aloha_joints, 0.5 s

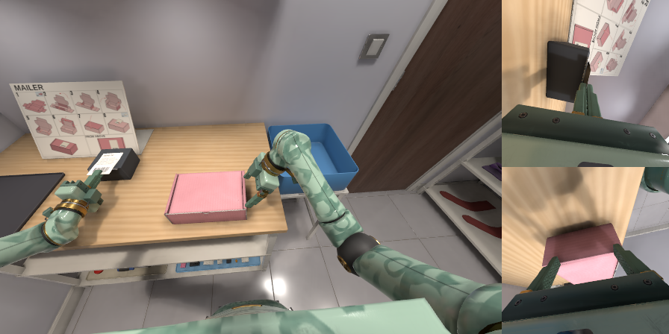R joints 33 6 -26 102 93 -130 1, 445 -24 82, 1 52 -85, -100 1 0, 100. L joints 44 71 -83 84 -66 -50 86, 550 494 82, 100 -1 -4, 4 0 100, 0. Torso joints 361. Base. Head -5 49. Camera 135 -6 545, 66 -5 -75, -8 -100 0
[0.768, 1.248, -1.442, 1.465, -1.158, -0.877, 1.492, 0.00, 0.574, 0.102, -0.452, 1.783, 1.625, -2.265, 0.012, 0.91, 0.361, 0.000, 0.000, 0.000, -0.081, 0.851]

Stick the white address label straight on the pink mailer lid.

[0.696, 1.342, -1.403, 1.876, -0.850, -1.035, 1.146, 0.00, 0.570, 0.091, -0.458, 1.756, 1.598, -2.260, -0.005, 0.91, 0.360, 0.000, 0.000, 0.001, -0.081, 0.851]
